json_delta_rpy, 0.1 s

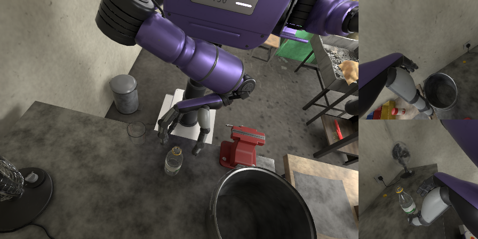R 653 -31 125, 77 -7 -64, -9 -100 0, 103, tips 26 17 218, 37 146 219, 7 146 219, -22 147 213, -47 148 193. L 815 244 566, 0 0 -100, -100 0 0, 168, tips 26 19 216, 37 -182 218, 7 -183 219, -22 -184 213, -49 -181 180. Camera 968 -45 773, -55 -2 -83, -21 97 12

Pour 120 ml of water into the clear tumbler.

{"right": {"position": {"x": 8.9, "y": -1.0, "z": -6.8}, "grip": 0.56, "thumb": {"thumb_x": 0.1, "thumb_y": 1.3, "thumb_z": 0.0}, "index": {"index_x": 0.0, "index_y": -1.5, "index_z": 0.0}, "middle": {"middle_x": 0.0, "middle_y": -1.4, "middle_z": 0.0}, "ring": {"ring_x": 0.0, "ring_y": -1.5, "ring_z": 0.0}}}
